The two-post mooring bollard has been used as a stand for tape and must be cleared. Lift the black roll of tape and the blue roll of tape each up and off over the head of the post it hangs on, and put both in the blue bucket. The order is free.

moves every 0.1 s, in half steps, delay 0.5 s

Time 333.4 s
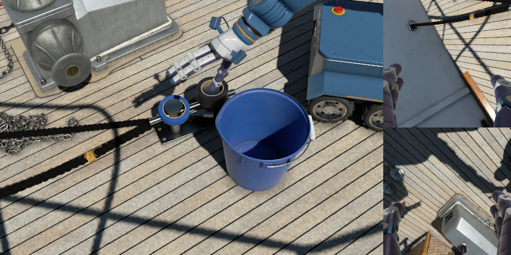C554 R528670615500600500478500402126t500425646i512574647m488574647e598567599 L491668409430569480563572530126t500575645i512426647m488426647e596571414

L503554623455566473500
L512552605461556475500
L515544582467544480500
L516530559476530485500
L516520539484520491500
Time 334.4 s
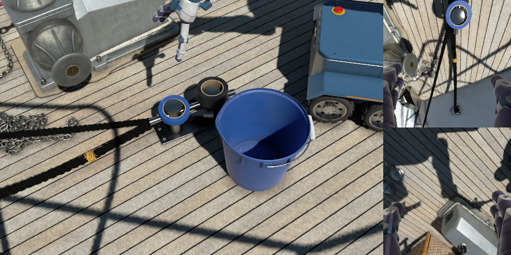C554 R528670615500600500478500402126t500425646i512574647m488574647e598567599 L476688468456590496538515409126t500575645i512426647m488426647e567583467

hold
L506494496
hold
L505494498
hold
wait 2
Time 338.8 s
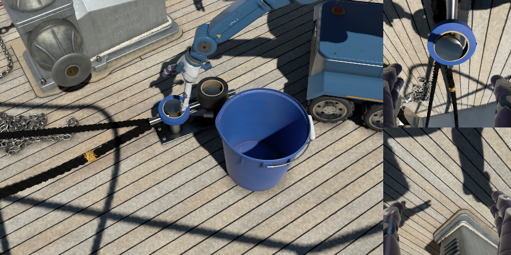C554 R528731615500600500478500402126t500425646i512574647m488574647e597627599 L476750469457590496536513408126t500575645i512426647m488426647e567645470

R503518499e493556501 L504518500e498554506
R503508499e492544499 L504508500
hold
hold
hold
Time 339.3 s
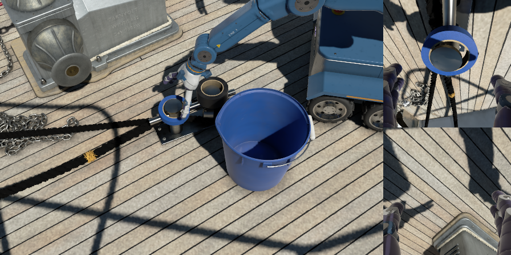C554 R528740615500600500478500402126t500425646i512574647m488574647e597637599 L476759469457590496536513408126t500575645i512426647m488426647e567654470

L503520497499500502500t500497501i500502501m500502501
L502542494498500504500t500490504i500508503m500508503
L500554496498500504500t500497501i500503501m500503501
L494548500t500489503i500509502m500509502
L494538500t500482503i500514503m500514503
L497528501t500479504i500516504m500516504
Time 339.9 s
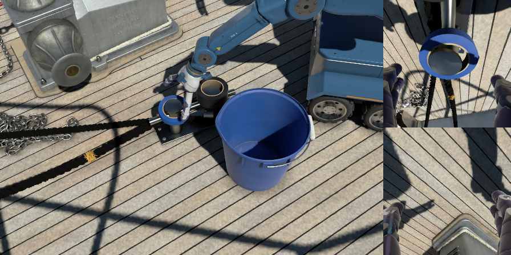C554 R528742615500600500478500402126t500425646i512574647m488574647e598640599 L476761469457590496536513408126t500575645i512426647m488426647e567657470

L502512501t500506498i500496499m500496499
Lt500507498i500496499m500496499
L507504499t500505499
Lt500507497i500495497m500495497
Lt500500497i500500497m500499497
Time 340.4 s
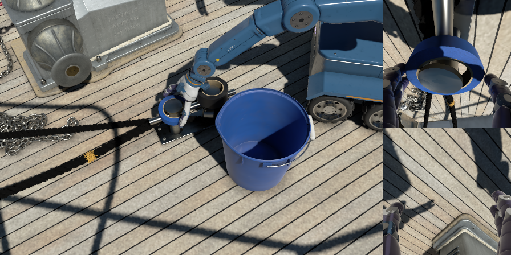C554 R528742615500600500478500402126t500425646i512574647m488574647e598640599 L474773469455589495536513407110t500563649i512435649m488435649e566670471

Lt500491497i500507498m500507498
Lt500488499i500510499m500510499
Lt500493500i500506500m500507500
Lt500498501i500503501m500503501
Lt500487502i500511503m500511503
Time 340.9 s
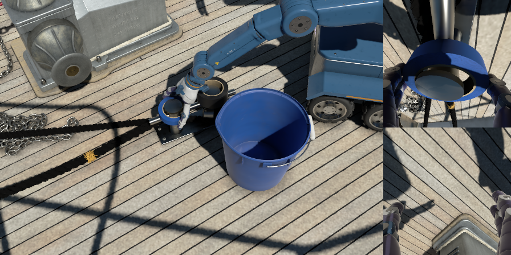C554 R528742615500600500478500402126t500425646i512574647m488574647e598640599 L474775469455589495536513407116t500566648i512433649m488433649e566673472

Lt500477501i500519503m500519503
Lt500477501i500519503m500520503
Lt500475500i500521502m500522502
L504488502i500521501
L502478505
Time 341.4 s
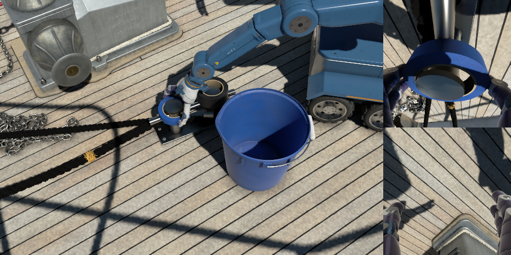C554 R528742615500600500478500402126t500425646i512574647m488574647e598640599 L474775469455589495536513407106t500560646i512438646m488437646e566673472

L502462505
L504450500
L507436494
L510428491
L514420488497498497500
L518412484495496491500
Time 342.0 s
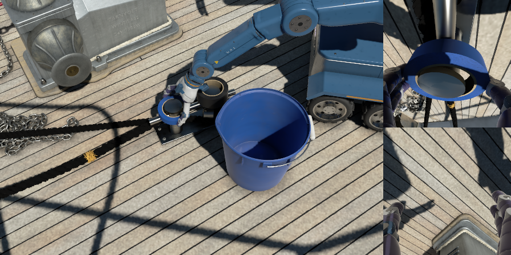C554 R528742615500600500478500402126t500425646i512574647m488574647e598640599 L473773469455589495536513407103t500559646i512440647m488439647e566672472

L525404476493496491500
L535398469493494491500
L547404461492492488500
L558414455493492486500m500519501
L572432448495492487500
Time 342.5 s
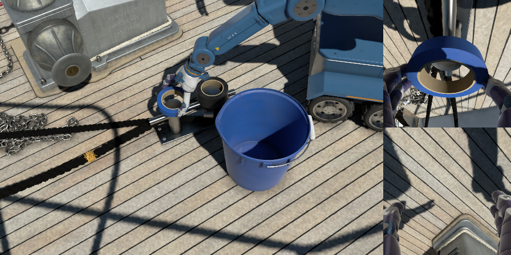C554 R528742615500600500478500402126t500425646i512574647m488574647e598640599 L474758468456589495536512407102t500559646i512440647m488440647e567656470

L584446444495490487500
L594466442497488486500
L601476440497488486500
L600488442500490485500
L598492441500490485500
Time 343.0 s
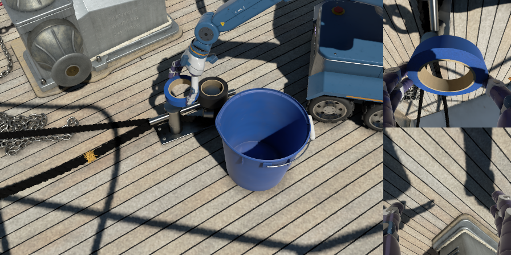C554 R528742615500600500478500402126t500425646i512574647m488574647e598640599 L484735460465593488541504409102t500559646i512440647m488440647e574634463

L599500440498488484500
L598506441498488484500
L586516449498488484500
L569522460499490487500
L543518475
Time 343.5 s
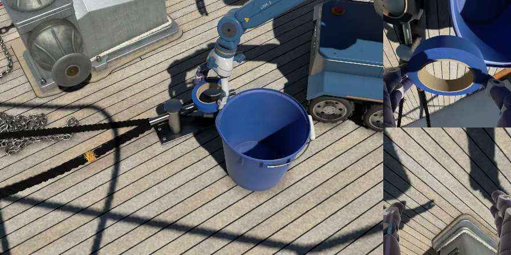C554 R528742615500600500478500402126t500425646i512574647m488574647e598640599 L507726446476596484549497413102t500559646i512440647m488440647e587620445

L521506487
hold
hold
L505498498498500499500
hold
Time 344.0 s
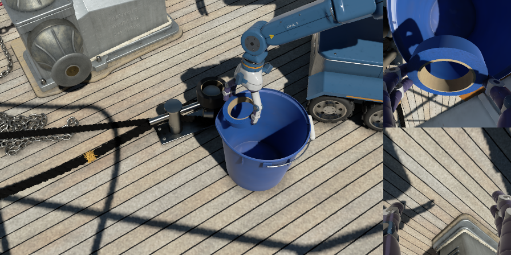C554 R528742615500600500478500402126t500425646i512574647m488574647e598640599 L529729433489598482555491417102t500559646i512440647m488440647e600624423

L516508492499496497500
L534526482500492496500
L547552476500488496500
L549576477499486497500
L542592483498484499500
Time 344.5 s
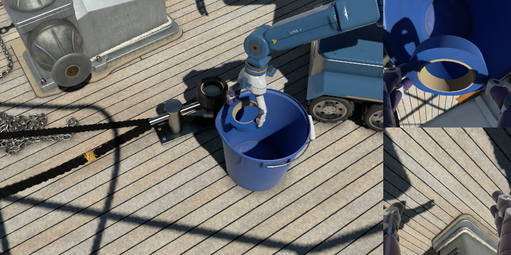C554 R528742615500600500478500402126t500425646i512574647m488574647e598640599 L531730431491598481556490418102t500559646i512440647m488440647e601625421

L531600489499484502500
L522602494500484504500
L517602496501484507500
L514602497501484509500
L510598496501486509500
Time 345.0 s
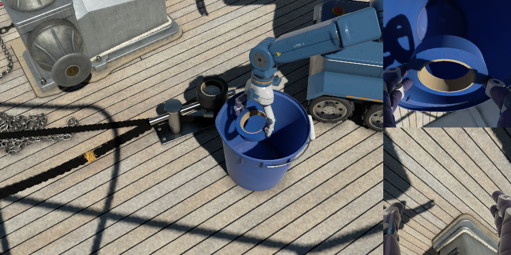C554 R528742615500600500478500402126t500425646i512574647m488574647e598640599 L538740428495598480562488422102t500559646i512440647m488440647e602632415

L508590497501490507500
L508582501502492505500
L508574506500494504500
L510566506500496504500
L510552506
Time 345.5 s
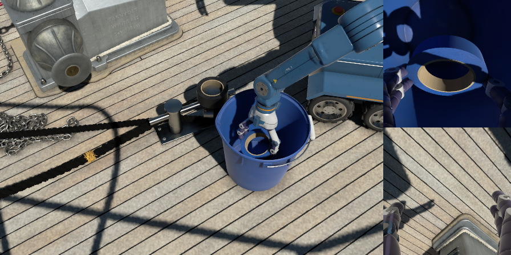C554 R528742615500600500478500402126t500425646i512574647m488574647e598640599 L543768426494598479573490432102t500559646i512440647m488440647e589642422

L508544508499498502500
L506534507
L507526505
L507514503
hold
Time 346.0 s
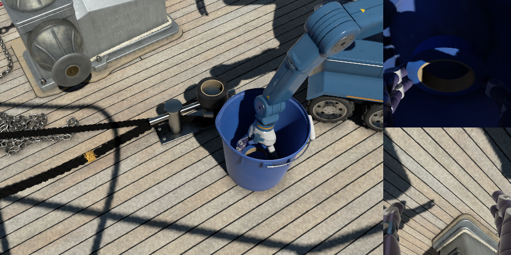C554 R528742615500600500478500402126t500425646i512574647m488574647e598640599 L544790426491597479578493438102t500559646i512440647m488440647e577656434

L508502501
hold
hold
L509498499t500487501i500510501m500510501
L509496499t500499500i500500501m500500501
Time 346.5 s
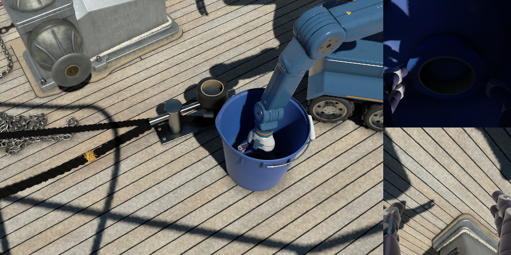C554 R528742615500600500478500402126t500425646i512574647m488574647e598640599 L544799428491597479579494439102t500559646i512440647m488440647e573663441

Lt500502500i500498500m500498500
L508492501t500504500i500496500m500496500
L508476501t500511500i500490500m500490500
L507460499i500489500
L505444498501502498500i500494500m500494500
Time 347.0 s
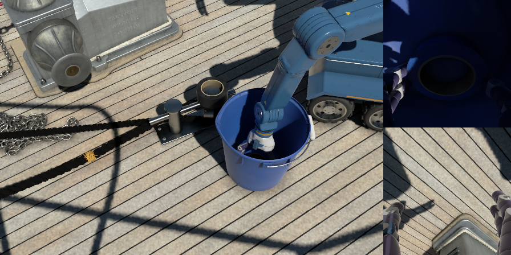C554 R528742615500600500478500402126t500425646i512574647m488574647e598640599 L544799428490597479579494439103t500559646i512440647m488440647e573664441

L503432497502504496500t500503499
L502416496500508494500i500501500
L502404496499512491500
L499392497501516487500t500501500
L498388499502520486500
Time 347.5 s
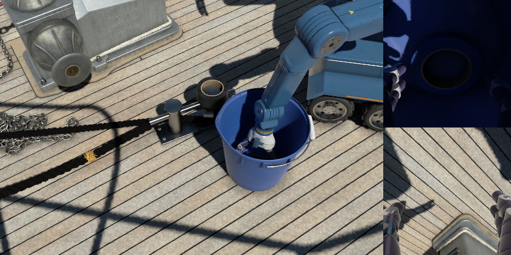C554 R528742615500600500478500402126t500425646i512574647m488574647e598640599 L544795427491597479579494438123t500569646i512429647m488429647e574660438

L495388502502522486500
L490386502502524486500
L490390504504524486500
L485392509504526484500
L477394523504528484500
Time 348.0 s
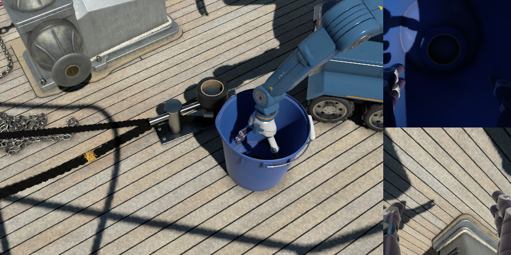C554 R528742615500600500478500402126t500425646i512574647m488574647e598640599 L543773427495598481572490431126t500572645i512429647m488428647e585645425

L469402539504530486500
L459424557502530490500
L449446570501530492500
L444468581502530494500
L439482587502528496500
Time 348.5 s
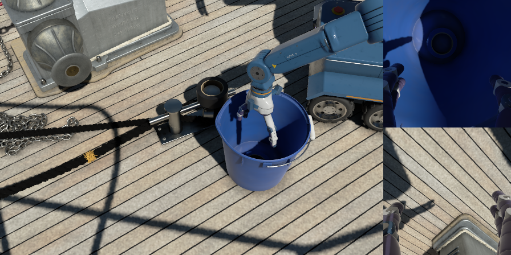C554 R528742615500600500478500402126t500425646i512574647m488574647e598640599 L540745429503599484554485417126t500573646i512428647m488428647e597633419

L436492590502528496500
L437502593503528497500
L440512592506530496500
L445524590506528496500
L449540589506528496500
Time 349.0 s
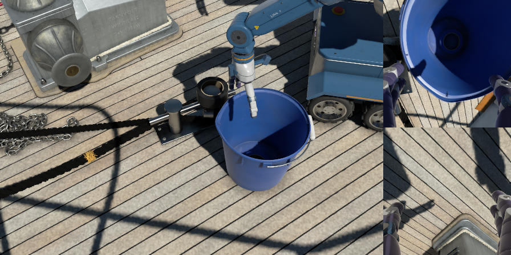C554 R528742615500600500478500402126t500425646i512574647m488574647e598640599 L528727444508598484528483406126t500573646i512428647m488428647e589620442

L457556582507528494500
L470572567509524495500
L484584554509520495500
L496582535509516495500
L504574521509512495500
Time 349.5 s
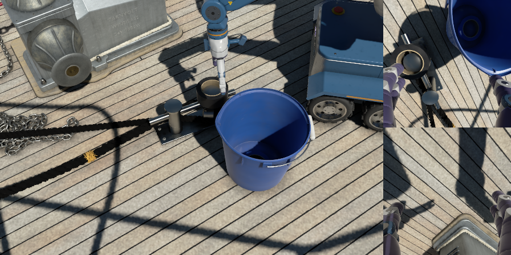C554 R528742615500600500478500402126t500425646i512574647m488574647e598640599 L511728468508598484503484401126t500573646i512428647m488428647e577627469

L509558510508508497500
L511542505505504498500
L509522499504502500500
hold
hold
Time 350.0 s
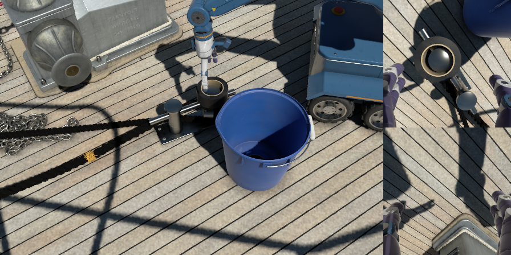C554 R528742615500600500478500402126t500425646i512574647m488574647e598640599 L504747485512599488481491402126t500573646i512428647m488428647e569648482

hold
L506526500499500502500
L508552501
L509562499
L510550498
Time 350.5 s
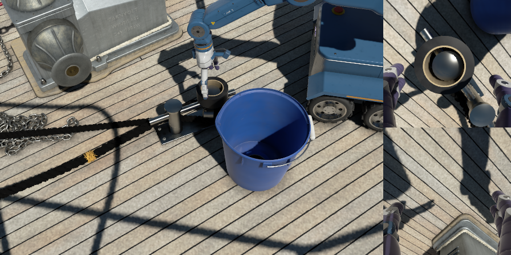C554 R528742615500600500478500402126t500425646i512574647m488574647e598640599 L505756487513599493477496403126t500573646i512428647m488428647e568655482

L510538498
L508528497
L506514496
hold
hold
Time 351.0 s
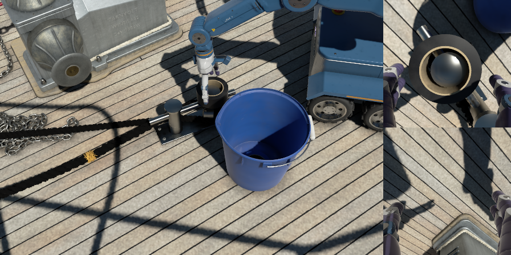C554 R528742615500600500478500402126t500425646i512574647m488574647e598640599 L506765487513599492477495403126t500573646i512428647m488428647e567662482

hold
Lt500488500i500499500m500512500
hold
Lt500489500m500511500
Lm500499500
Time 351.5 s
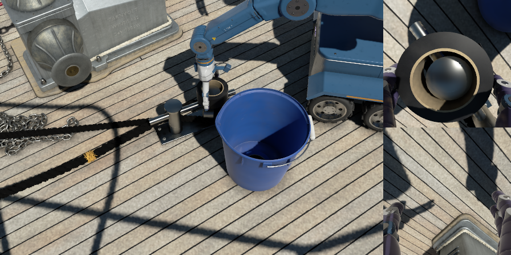C554 R528742615500600500478500402126t500425646i512574647m488574647e598640599 L506772487513599492477496403126t500573646i512428647m488428647e567667482

Lt500496503i500508503m500505502
Lt500486504i500516505m500514503
L506496500t500479503i500522505m500522503
Lt500478502i500517504
L505494498t500477501i500516502m500521501
L502486494i500514502
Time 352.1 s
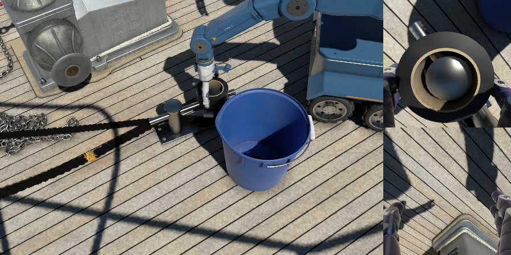C554 R528742615500600500478500402126t500425646i512574647m488574647e598640599 L506772487513599492477495403113t500562646i512427647m488436647e567667482

L500472494m500522501
L500458496
L501446498
L502436501
L500426504
L499420508
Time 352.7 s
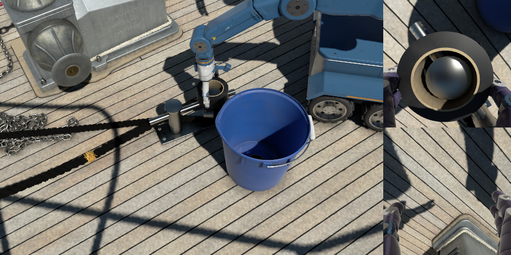C554 R528742615500600500478500402126t500425646i512574647m488574647e598640599 L506771486513599492477496403107t500560647i512434648m488438647e567667482

L501414509
L502400505502502501500
L509396493
L518398473501500498500
L530416450
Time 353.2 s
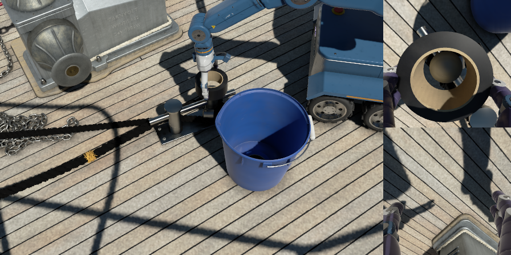C554 R528742615500600500478500402126t500425646i512574647m488574647e598640599 L505758487512599492477495403107t500560647i512434648m488438647e567656481

L540436430502500496500
L548460416500500494500
L553478410501500492500
L557488405501500492500
L557492405502500494500
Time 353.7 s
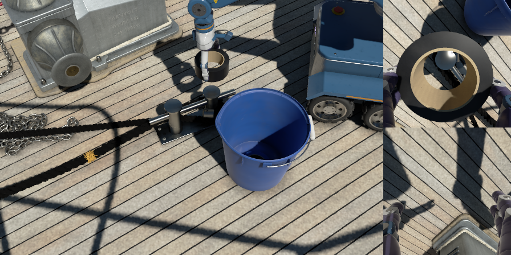C554 R528742615500600500478500402126t500425646i512574647m488574647e598640599 L506734486512599493476496403107t500560647i512434648m488438647e572638479

L557498405502500494500
L557506405500500494500
L549516414500500494500
L542524426
L531522448499500497500m500524502
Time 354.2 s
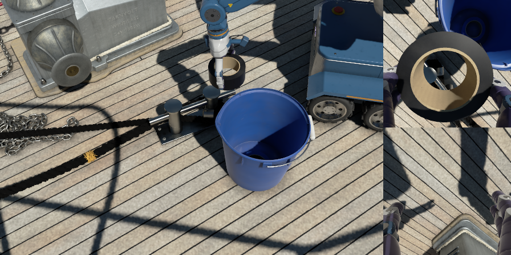C554 R528742615500600500478500402126t500425646i512574647m488574647e598640599 L518724465517598495476499403107t500560647i512434648m488438647e580624461

L517510475
hold
L503498497
hold
hold
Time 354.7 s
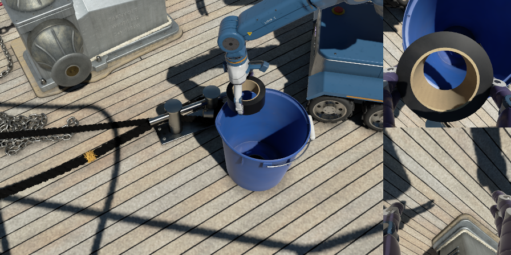C554 R528742615500600500478500402126t500425646i512574647m488574647e598640599 L530727443521598498476503403107t500560647i512434648m488438647e588624438

hold
L505496498
hold
hold
hold
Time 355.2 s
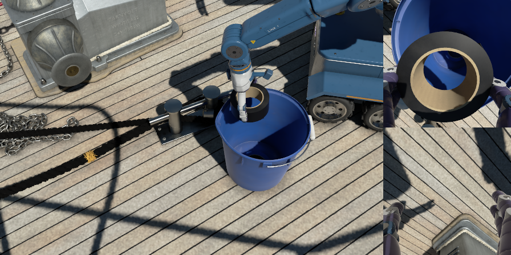C554 R528742615500600500478500402126t500425646i512574647m488574647e598640599 L532729440521598497476502403107t500560647i512434648m488438647e589625436

L514514482501502498500
L524536464
L528562460
L525576465
L523586475501502503500
L522592483500502504500
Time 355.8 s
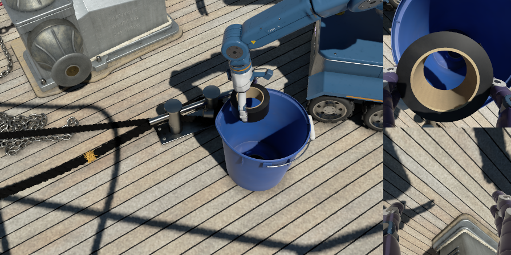C554 R528742615500600500478500402126t500425646i512574647m488574647e598640599 L532729440521598497476502403107t500560647i512434648m488438647e589625435

L524592490500500504500
L523590492498500506500
L523590492500500506500
L520584493500500506500
L518578494499500508500
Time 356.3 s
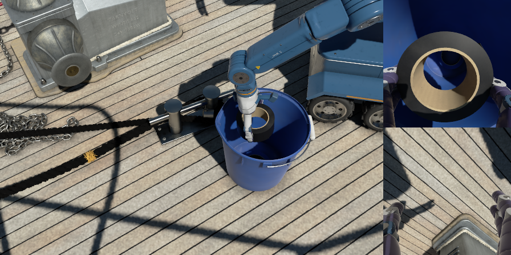C554 R528742615500600500478500402126t500425646i512574647m488574647e598640599 L538746432522598498474504403107t500560647i512434648m488438647e587635429

L513572495497500507500
L509562495497500507500
L507552494498500506500
L504542495498500504500
L503534497498500504500
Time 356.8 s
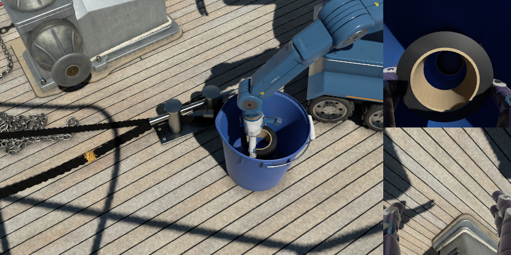C554 R528742615500600500478500402126t500425646i512574647m488574647e598640599 L542771429518598497474502403107t500560647i512434648m488438647e581647430

L503524497
L505518498
L503508499
hold
Li500513503m500525502
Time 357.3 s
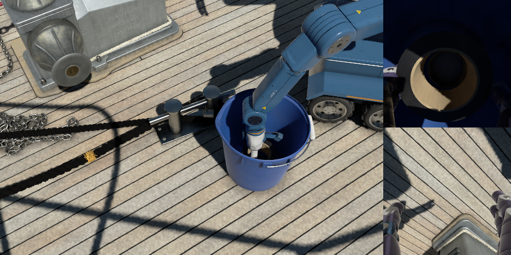C554 R528742615500600500478500402126t500425646i512574647m488574647e598640599 L544789428513599495474499403107t500560647i512434648m488438647e576658435

L504494500
hold
L503500499
L503504499
L503506499
